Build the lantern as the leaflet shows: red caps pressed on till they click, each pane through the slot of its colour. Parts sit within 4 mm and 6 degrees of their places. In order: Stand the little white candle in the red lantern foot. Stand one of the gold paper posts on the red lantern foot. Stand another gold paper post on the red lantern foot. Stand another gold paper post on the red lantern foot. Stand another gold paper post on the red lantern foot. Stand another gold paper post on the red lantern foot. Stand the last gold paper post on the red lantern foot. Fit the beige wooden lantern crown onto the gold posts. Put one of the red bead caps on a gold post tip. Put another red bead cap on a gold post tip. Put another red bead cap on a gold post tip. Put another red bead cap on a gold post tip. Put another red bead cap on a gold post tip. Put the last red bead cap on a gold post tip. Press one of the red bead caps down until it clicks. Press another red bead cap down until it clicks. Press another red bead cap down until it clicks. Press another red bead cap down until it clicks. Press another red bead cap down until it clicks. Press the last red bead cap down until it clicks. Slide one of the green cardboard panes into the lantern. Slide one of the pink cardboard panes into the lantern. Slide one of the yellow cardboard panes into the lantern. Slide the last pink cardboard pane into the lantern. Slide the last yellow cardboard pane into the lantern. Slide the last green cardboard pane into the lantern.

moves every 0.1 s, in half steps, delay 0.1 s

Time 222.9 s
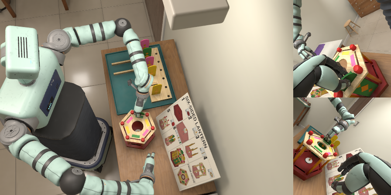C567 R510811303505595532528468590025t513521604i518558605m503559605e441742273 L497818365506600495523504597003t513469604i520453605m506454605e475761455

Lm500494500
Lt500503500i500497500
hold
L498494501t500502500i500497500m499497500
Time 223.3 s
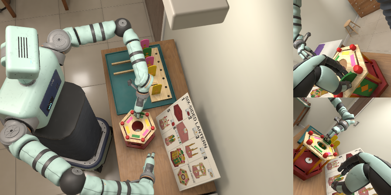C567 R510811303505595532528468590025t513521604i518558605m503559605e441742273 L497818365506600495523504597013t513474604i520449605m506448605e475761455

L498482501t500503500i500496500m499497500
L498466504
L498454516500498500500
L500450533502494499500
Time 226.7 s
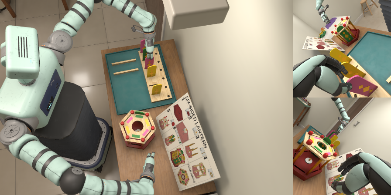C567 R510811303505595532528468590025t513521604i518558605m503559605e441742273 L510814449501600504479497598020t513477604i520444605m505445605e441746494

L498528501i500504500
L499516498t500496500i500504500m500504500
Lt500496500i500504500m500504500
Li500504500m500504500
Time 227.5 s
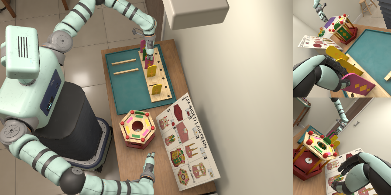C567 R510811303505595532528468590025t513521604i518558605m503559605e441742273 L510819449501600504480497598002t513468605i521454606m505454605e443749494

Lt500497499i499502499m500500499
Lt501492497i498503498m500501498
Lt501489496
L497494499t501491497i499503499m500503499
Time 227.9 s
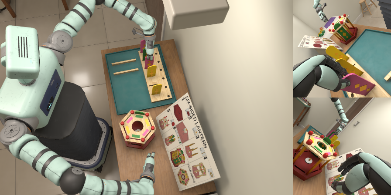C567 R510811303505595532528468590025t513521604i518558605m503559605e441742273 L510819449501600504480497598001t513468604i520455605m505454605e443749494

L496480498i499504499
L495464496
L487452491500498500500
L476446485498496501500
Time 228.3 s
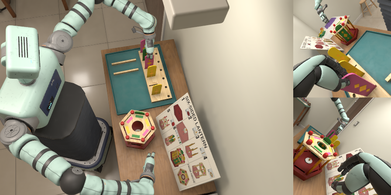C567 R510811303505595532528468590025t513521604i518558605m503559605e441742273 L510814449501600504479497598000t513467604i520454606m505454605e442748494

L457442470498494501500
L439442453498488501500
L433440441497484499500
L433442433497484499500
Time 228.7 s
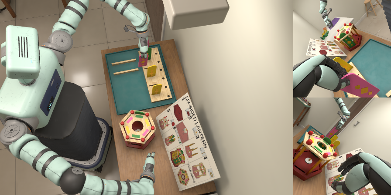C567 R510811303505595532528468590025t513521604i518558605m503559605e441742273 L500802441501600503472497596000t513467604i520454606m505454605e434740496

L439444427497482499500
L445448421496480500500
L452450414496478500500
L457452411496478500500
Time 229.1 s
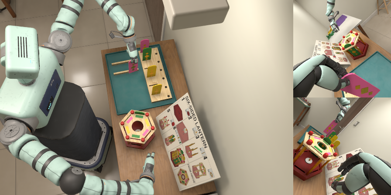C567 R510811303505595532528468590025t513521604i518558605m503559605e441742273 L487791425501600502459499591000t513467604i520454606m505454605e428734497

L462454408496476500500
L469456403496476500500
L477460401496476500500e588508455
L480464399497476499500e599500439
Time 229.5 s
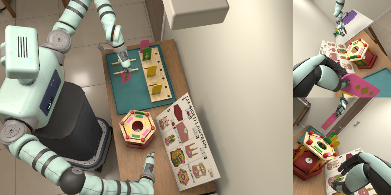C567 R510811303505595532528468590025t513521604i518558605m503559605e441742273 L480782405502600500443501582000t513467604i520454606m505454605e437736494

L486468397496478498500
L492472396494478499500
L500476396497480499500t500493498m500504498
L507482396497482499500
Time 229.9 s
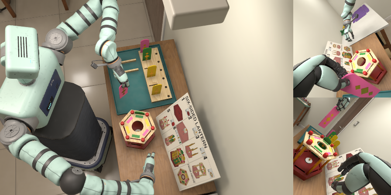C567 R510811303505595532528468590025t513521604i518558605m503559605e441742273 L478775382503600499430503572000t513467604i520454606m505454605e459735477

L512494400496484498500
L514504410496486498500
L510512441497490499500
L505518471
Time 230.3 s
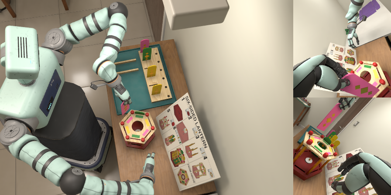C567 R510811302505595532528468590025t513521604i518558605m503559605e441742273 L481775361504600498423504564000t513467604i520455606m506454605e472732453

L502512492
hold
hold
L498498501
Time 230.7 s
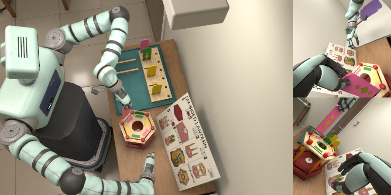C567 R510811303505595532528468590025t513521604i518558605m503559605e441742273 L482777359504600497422505563000t513467604i520455606m506454605e474733448

L497498499499498498500
L497502499497498495500
L496506500496500493500
L495516503497500495500
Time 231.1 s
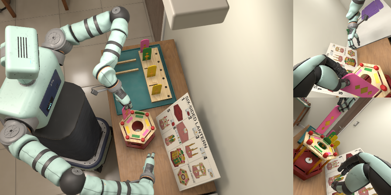C567 R510811302505595532528468590025t513521604i518558605m503559605e441742273 L482778358506600496422508562000t513467604i520455606m506454605e474734448

L497524502
L497522502
L497516502
L497516499
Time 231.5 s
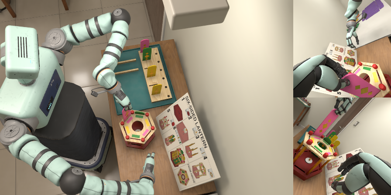C567 R510811303505595532528468590025t513521604i518558605m503559605e441742273 L482783359508600495422509562000t513467604i520455606m506454605e475737449

L497518499
L498512501
hold
hold
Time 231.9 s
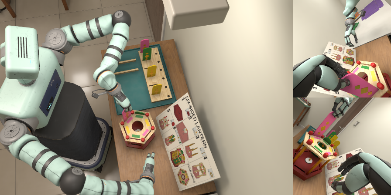C567 R510811303505595532528468590025t513521604i518558605m503559605e441742273 L482787358508600495422509562000t513467604i520455606m506454605e476740448

hold
hold
hold
L498498504
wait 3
L498510501
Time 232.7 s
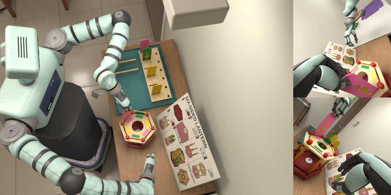C567 R510811303505595532528468590025t513521604i518558605m503559605e441742273 L482787359508600495422509562000t513467604i520455606m506454605e476740449

L497526499
L497548499
L497566499
L497578502
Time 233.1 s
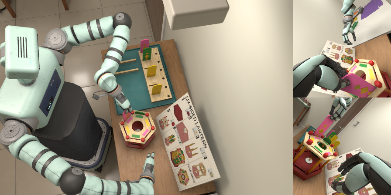C567 R510811303505595532528468590025t513521604i518558605m503559605e441742273 L482793358508600495422509562000t513467604i520455606m506454605e477744448

L497578502
L497568502
L497554502
L498538501
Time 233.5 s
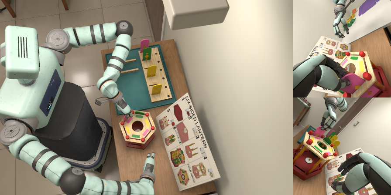C567 R510811303505595532528468590025t513521604i518558605m503559605e441742273 L482810358508600495422509562000t513467604i520455606m506454605e478757447

L498524501
L498516501
L498512501
hold
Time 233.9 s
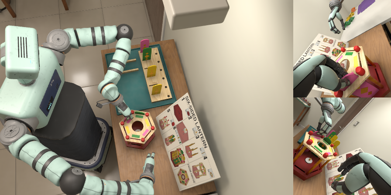C567 R510811303505595532528468590025t513521604i518558605m503559605e441742273 L482817359508600495422509562000t513467604i520455606m506454605e477763447

hold
Lt501495499i500503499m499503499
L498500501t500498500i500501500m500501500
Lt500501500i500499500m500499500
Lt500501500i499499500m500499500
Lt500502500i500498500m500498500
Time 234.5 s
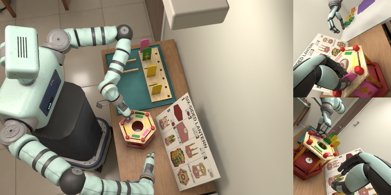C567 R510811303505595532528468590025t513521604i518558605m503559605e441742273 L482818359508600495422509562002t512468605i520454606m506454605e477763447

Lt500502500i500497500m500497500
Lt500505500i500494500m500495500
hold
Lm500497500
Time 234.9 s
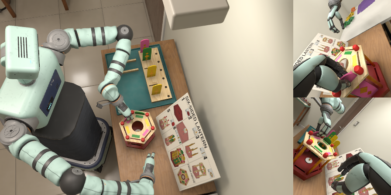C567 R510811303505595532528468590025t513521604i518558605m503559605e441742273 L482818359508600495422509562008t512471605i520451606m506451605e477764447

hold
L498494501t501501500i500499500m500498500
L498482501t500503500i500497500m500496500
L499470503t500503500e502474503
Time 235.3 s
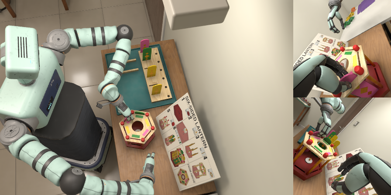C567 R510811303505595532528468590025t513521604i518558605m503559605e441742273 L482817359508600495422509562015t513474605i519447606m506447605e477763447

L508462516500506500500
L522458534501512502500
L537458554502518503500
L552462569506524506500
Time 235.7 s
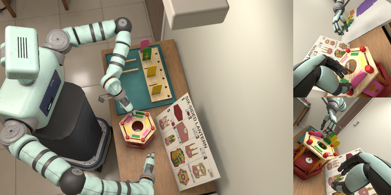C567 R510811302505595532528468590025t513521604i518558605m503559605e441742273 L486810363507600495426508567020t512477605i519445606m506444605e476756453

L559472576506530506500
L561478577506532506500
L561484573506534506500
L563492569507534503500
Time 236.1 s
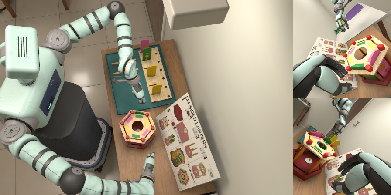C567 R510811303505595532528468590025t513521604i518558605m503559605e441742273 L499804380501600499442502582020t512477605i519445606m506444605e468748469

L564500570508534502500
L564508570508534502500
L563518569507530503500
L556526561507526503500
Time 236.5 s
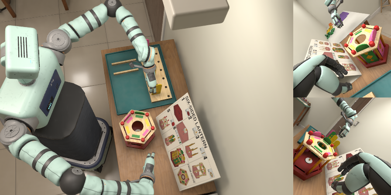C567 R510811303505595532528468590025t513521604i518558605m503559605e441742273 L513805396499600503464497593020t512477605i519445606m506444605e464748475

L540528543506518501500
L522524524504510500500
L506512510502504499500
hold
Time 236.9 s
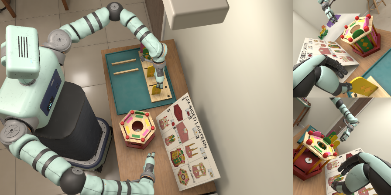C567 R510811303505595532528468590025t513521604i518558605m503559605e441742273 L522812405498600506476493597020t512477605i519445606m506444605e465754473

hold
hold
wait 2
L499496498
L498496497
